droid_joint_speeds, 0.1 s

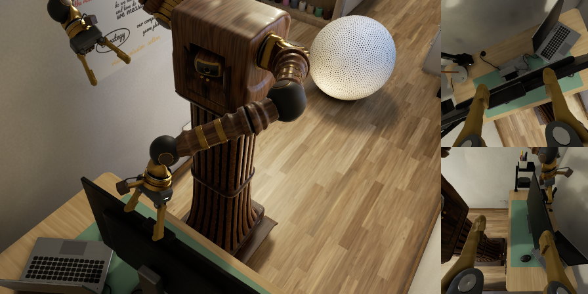R joints 149 47 38 109 -3 -49 119, 431 -119 1412, 2 81 -59, 97 -16 -19, 100. L joints 111 29 57 78 97 52 39, 651 198 1218, 41 -6 -91, -14 -99 0, 100. Torso joints 631. Camera 974 643 2035, -57 -39 -72, -60 80 3

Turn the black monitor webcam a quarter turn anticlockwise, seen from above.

[0.00, 0.00, 0.00, 0.00, 0.00, 0.00, 0.00, 0.00, -0.06, 0.02, -0.04, 0.02, -0.05, -0.08, 0.03, 0.00, 0.000]
